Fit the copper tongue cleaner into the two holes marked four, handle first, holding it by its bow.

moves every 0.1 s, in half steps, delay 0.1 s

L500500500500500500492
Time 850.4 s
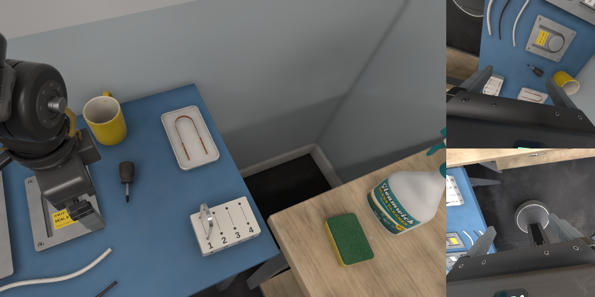C560 R530595213500600500550500414110e523510146 L456609296500600500450500586110e398527277

L506500519504508501500e517484494
L514498548511522504484e543466488
L521498574518536509500e560466493
L526498591522548510492e565478499
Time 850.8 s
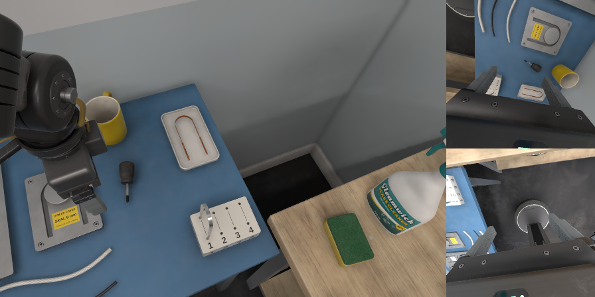C560 R530595213500600500550500414110e523510146 L458609305497600507463493592094e406522275

L527498598526558512500
L526498595527564512492
R498498499 L524496588529568513500
L525496580527568514492
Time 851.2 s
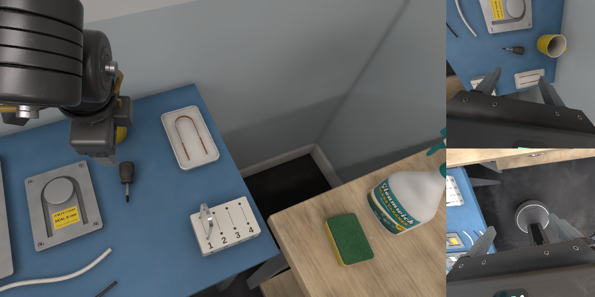C560 R530596213500600500550500414110e523510146 L464609325496596526507474596078e417520276

L524496573527568514500e511512511
L523498569527570514492e494520517
L523498564527570514500e486518514
L521500559527570514492
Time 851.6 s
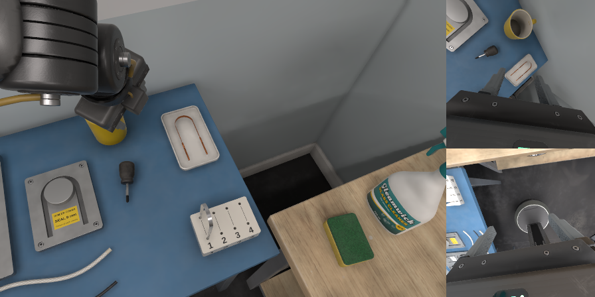C560 R530595213500600500550500414110e523510146 L469609339503590544555462575062e418523278

L520500555525570514500
L522498549525568514492
L521498546525568514500
L520500544525570514492
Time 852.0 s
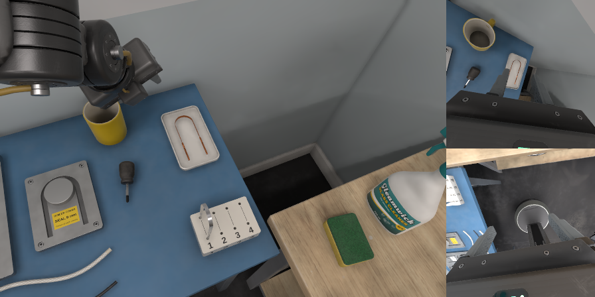C560 R530595213500600500550500414110e523510146 L473609350519583553586460531046e414526280

L521500542523570513500
L520502537523570513492
L519502535525570514500
L518502530523568513492
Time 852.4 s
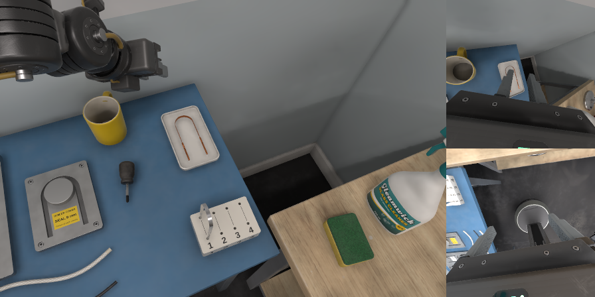C560 R530595213500600500550500414110e523510146 L477609358535577553593468485030e409530282

L517504528523568513500
L516506525523570513492
L516508525523570513500
L515510523523570513500
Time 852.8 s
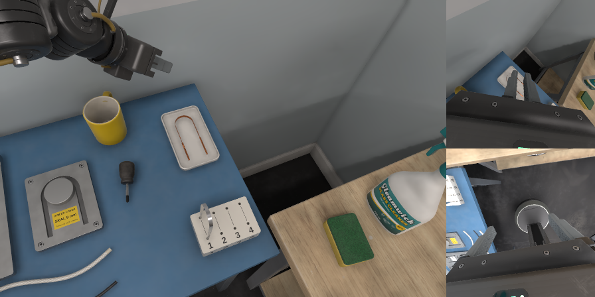C560 R530595213500600500550500414110e523510146 L481610364554574541572485432014e408537286

L514512520521566512500
L511514515517560511500
L510516512514546508500
L509516510509530504500
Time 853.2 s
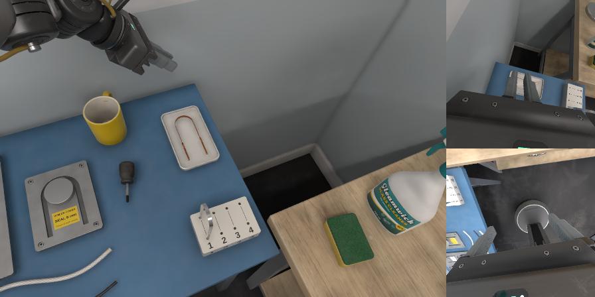C560 R530595213500600500550500414110e523510146 L483613368562574525537500407014e415544291

L506512507506514502500
L503506503502506501500
hold
hold
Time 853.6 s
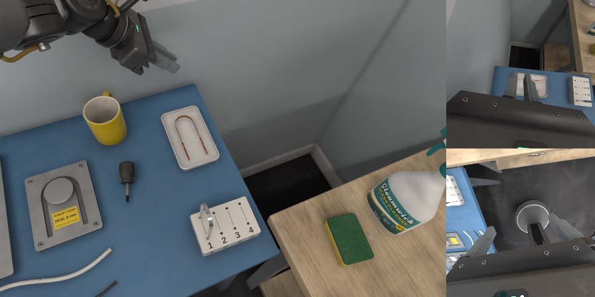C560 R530595213500600500550500414110e523510146 L484615369563574522530502405014e417547292

hold
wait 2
R501508498e500508500 L500508500e503506499
R501522498e500522500 L501520498e503518499
R500538500e500536500 L500536500e503534499
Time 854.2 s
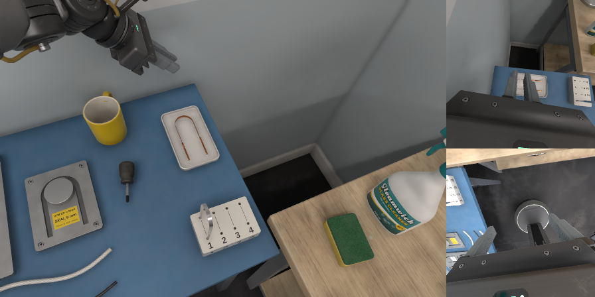C560 R530597213500600500550500414110e523512146 L484617369563574522531502405014e417549292

R500548500e502544501 L500548500e500544500
R500554500e504548501 L500556500e499550502
R500548500e502546501 L500550500e499546502
R500542500e500542500 L501542498e500542500
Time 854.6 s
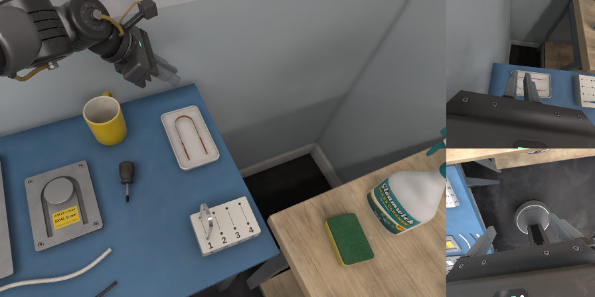C560 R530607213500600500550500414110e523521146 L484627369563574522531502405014e417559292

R501538498e500540500 L501538498e500540500
R501540498e500542500 L501538498e500540500
R500540500e500542500 L500538500e500540500
R500542500e500542500 L500542500e500542500
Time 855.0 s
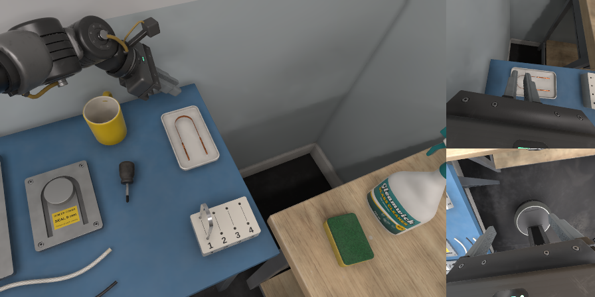C560 R530616213500600500550500414110e524530146 L484635369563574522531502405014e417567292

R500540500e500542500 L500540500e500540500
R501542498e500542500 L498542499e500542500
R501538498e498540499 L501538498e498540499
R501532498e497538497 L501530498e499536497
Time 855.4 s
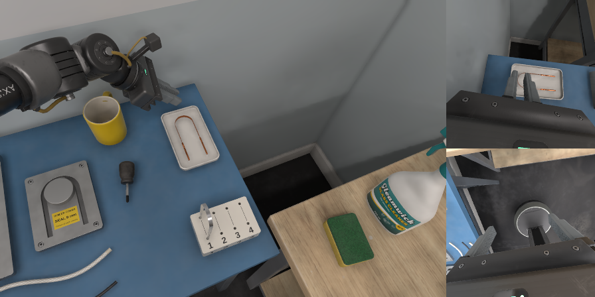C560 R530625213500600500550500414110e523539146 L484644369563574522531502405014e417576292

R500516500e495526496 L500514500e499522497
hold
hold
hold
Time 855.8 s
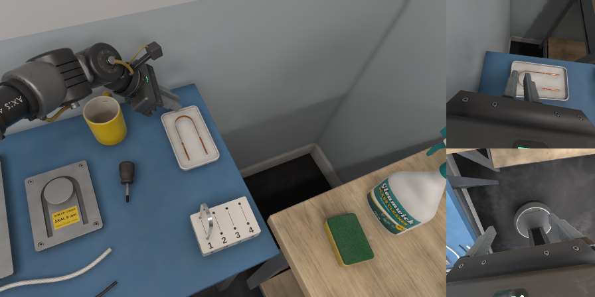C560 R530628213500600500550500414110e523542145 L484647369563574522531502405014e417579292

hold
L502506501
L506524500
L510544502
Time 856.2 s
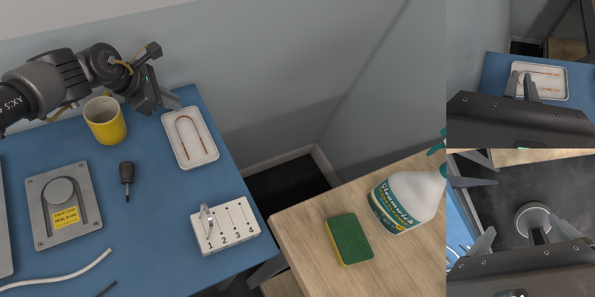C560 R530628213500600500550500414110e523542146 L484648369563574522531502405014e417579292

L514556503
L516556504
L512540502
L506524500
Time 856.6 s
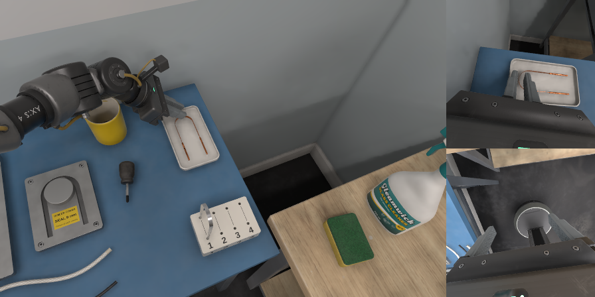C560 R530628213500600500550500414110e523542146 L487659370563574522531502405014e421587295

L503508499
hold
L498502499499500502497
hold
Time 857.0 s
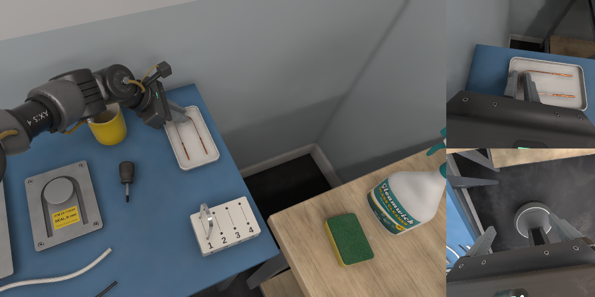C560 R530628213500600500550500414110e523542146 L488661370563574522531502405014e421588295

hold
hold
L500502500500500500497
hold
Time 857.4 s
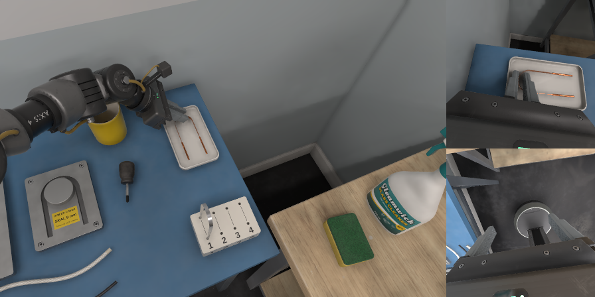C560 R530628213500600500550500414110e523542146 L488661370563575522530502405006e421587295

L500502500500500500497
hold
hold
hold
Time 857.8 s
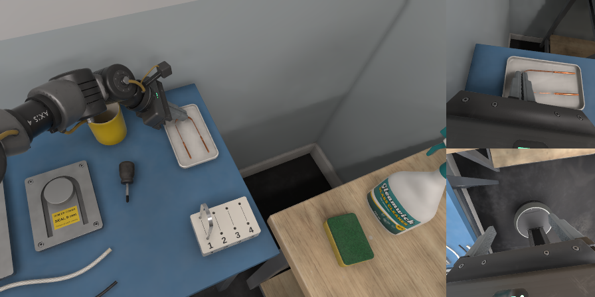C560 R530628213500600500550500414110e523542146 L488661370563574522530502405001e421587295

L500496500
L500486500
L502468501
L503452499
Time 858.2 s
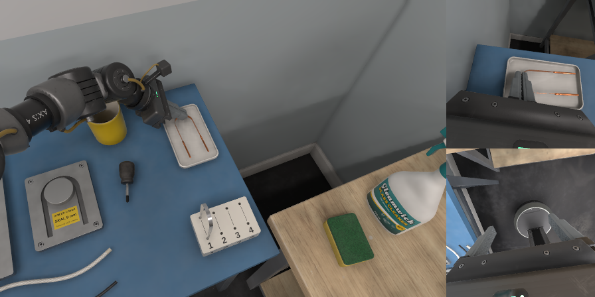C560 R530628213500600500550500414110e523542146 L488659370563575522531502405001e421587295

L501454498
L501476498
L500494500
hold
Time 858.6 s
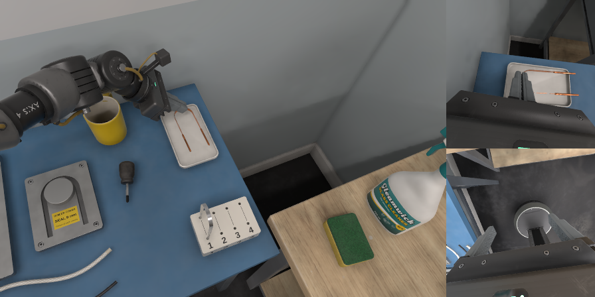C560 R530628213500600500550500414110e523542146 L488652370563575522531502405001e421583293

hold
L522482508511510500500
L545464517520524499500
L565454514527534502500
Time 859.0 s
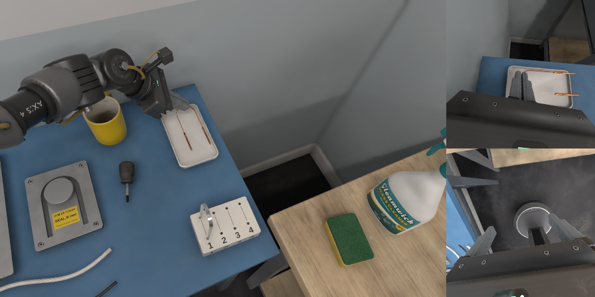C560 R530628213500600500550500414110e523542146 L491650371564573522526507404001e422583293

L575452505532538501500
L585448489537542499500
L588448476537544497500
L588450460538546495500
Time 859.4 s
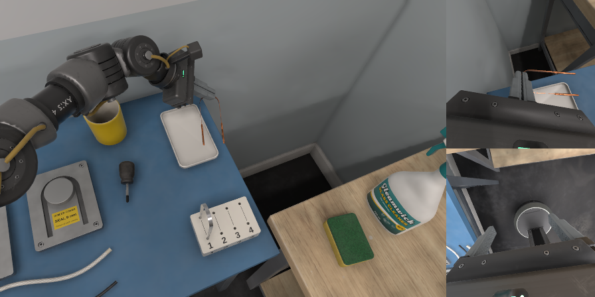C560 R530628213500600500550500414110e523542146 L509639370571568519494533406001e435584294

L583454450539546493500
L579456438540544490500
L572460427539544487500
L562464421537544482500
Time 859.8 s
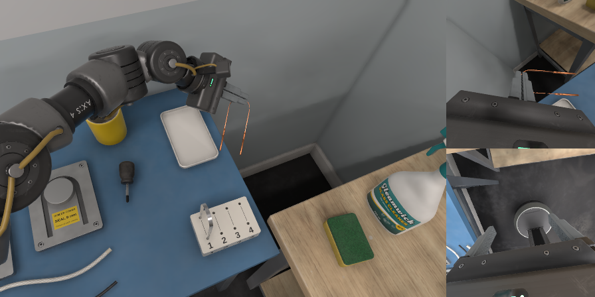C560 R530628213500600500550500414110e523542146 L524631360579560514471556423001e439580292

L555468416536544477500
L544472412534542472500
L535476406533542470500
L521478405532540467500
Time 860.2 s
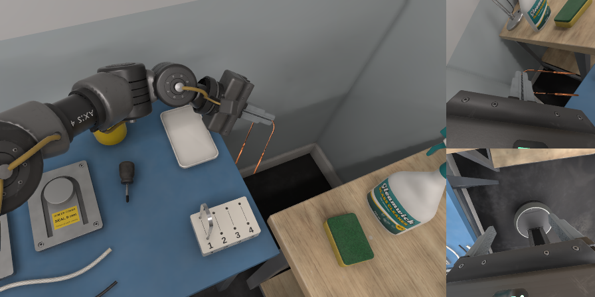C560 R530628213500600500550500414110e523542146 L536624340591541499463582455001e438575290

L509482407530538464500
L496486409530538460500
L483490410528536459500
L468494415528534459500
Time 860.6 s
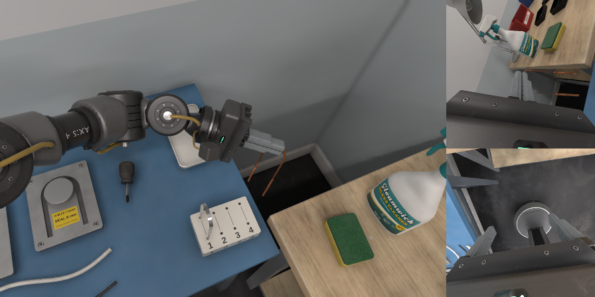C560 R530628213500600500550500414110e523542146 L536621321597517481479596484001e434578292

L456498417530534460500
L445500426534528468500
L440506437534520477500e457502501
L459514457524510488500e463504503
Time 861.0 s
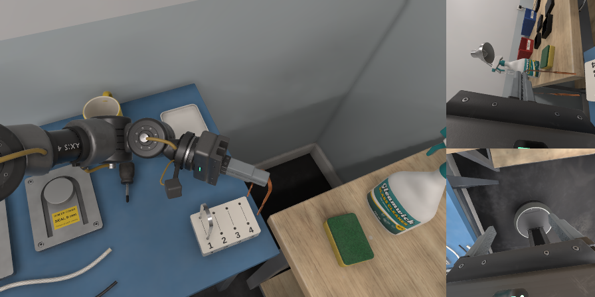C560 R530628213500600500550500414110e523542146 L526621305594502465502600509001e427582293

L483524477510504495500e482512504
L498520493
hold
hold
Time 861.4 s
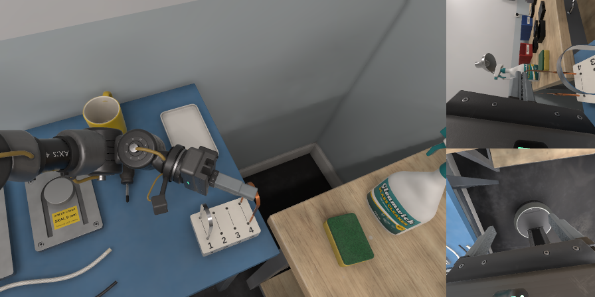C560 R530628213500600500550500414110e523542146 L524624303593501464504599514001e425584294

L497498497500502500500
hold
L500500500
hold
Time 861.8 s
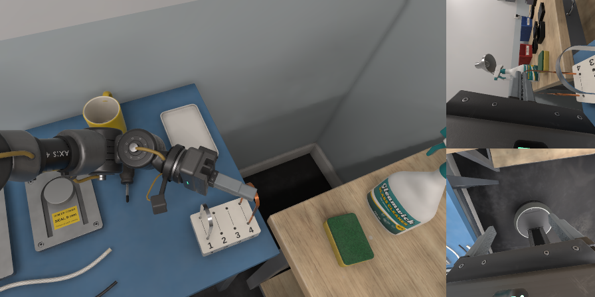C560 R530628213500600500550500414110e523542146 L524624302593501463504599514001e425584294

L500502500499500502500
L498504499
L498504499
L499506502
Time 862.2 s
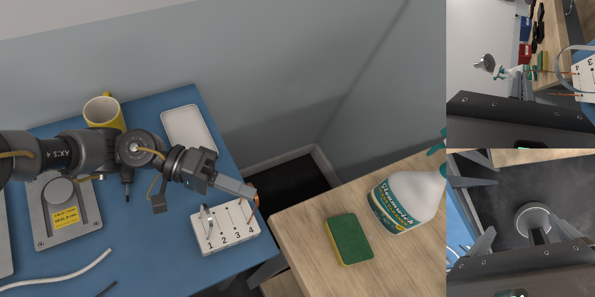C560 R530628213500600500550500414110e523542146 L523625302593502463503599514001e425584294

L500508500
L500510500
L500516500
L500520500
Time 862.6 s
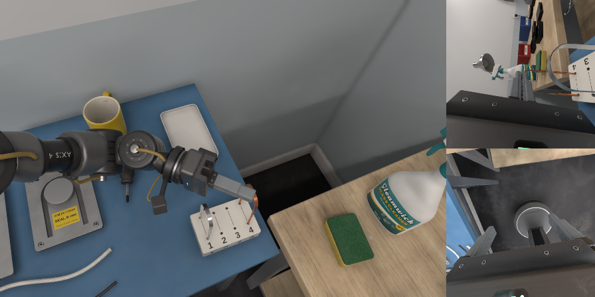C560 R530628213500600500550500414110e523542146 L523627303593502463503599514001e426586295

L500522500
L498522499
L499516497
L501510498
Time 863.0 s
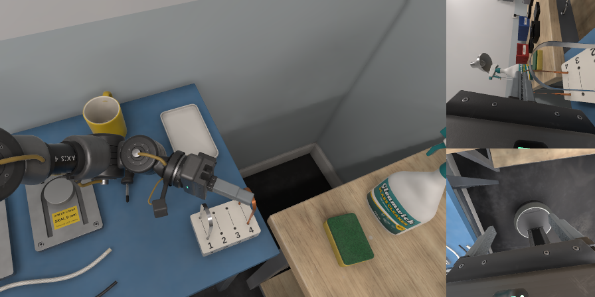C560 R530628213500600500550500414110e523542146 L523631303593502463503599514001e426589295

hold
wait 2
L500502500500500500513
hold
hold
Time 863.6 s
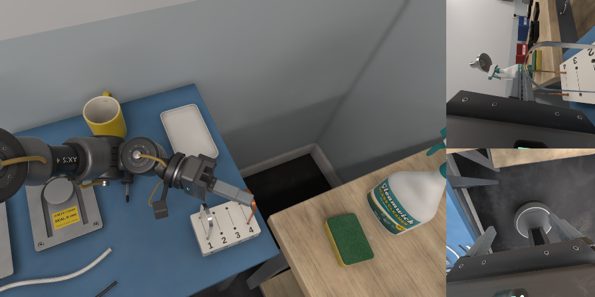C560 R530628213500600500550500414110e523542146 L523632302593502463504599514007e427589296

L500500500
hold
hold
L496498500
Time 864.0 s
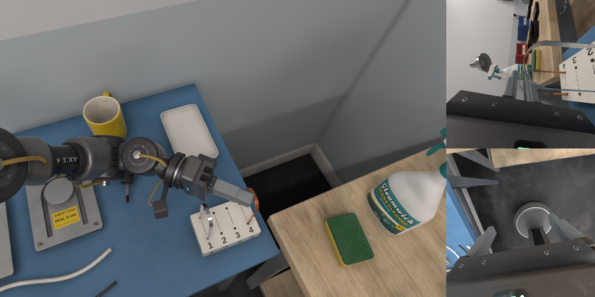C560 R530628213500600500550500414110e523542146 L523632303593502463504599514014e427589296

L485498505
L473494509
L465484514
L459470517
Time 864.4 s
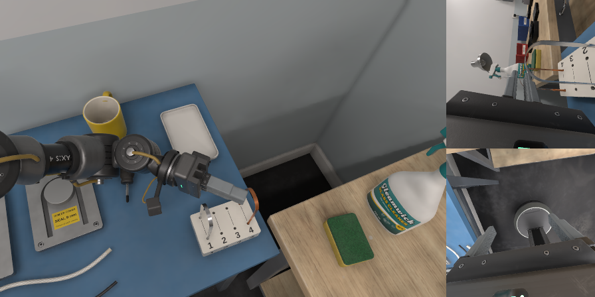C560 R530628213500600500550500414110e523542146 L518631305593502463504599514014e422589295

L458452516
L466456511
L483476504
R500500500
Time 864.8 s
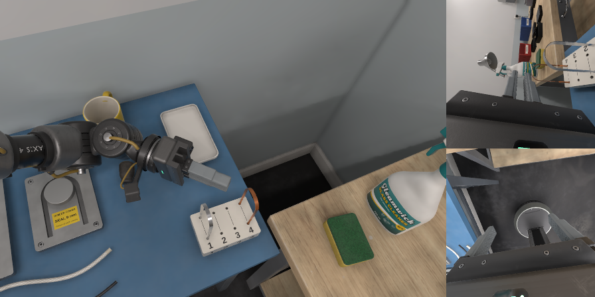C560 R530628213500600500550500414110e523542146 L512623307593502463504599514014e415585294

hold
hold
hold
hold
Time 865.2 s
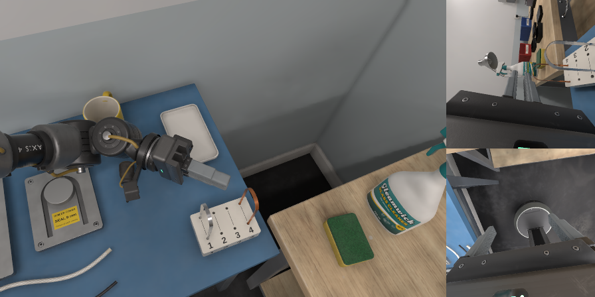C560 R530628213500600500550500414110e523542146 L512623307593502463504599514014e415585294

hold
hold
hold
hold
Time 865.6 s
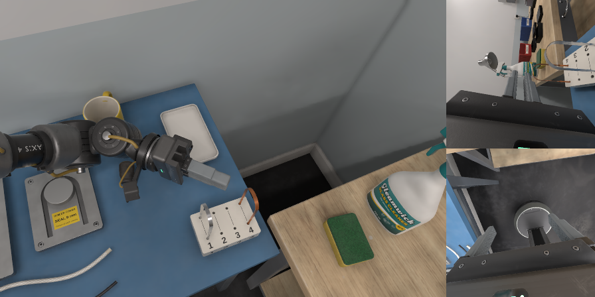C560 R530628213500600500550500414110e523542146 L512623307593502463504599514014e415585294

hold
hold
hold
